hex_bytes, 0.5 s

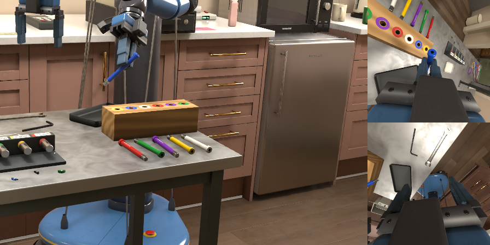R -362 282 1604, 0 100 0, -97 0 25, 94. L -130 316 1552, -2 73 -68, -61 -55 -57, 11. Camera 489, 2 29 96, 100 -6 0

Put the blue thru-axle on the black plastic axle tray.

80080080080080080000070377A7E093C71A3C6FFE
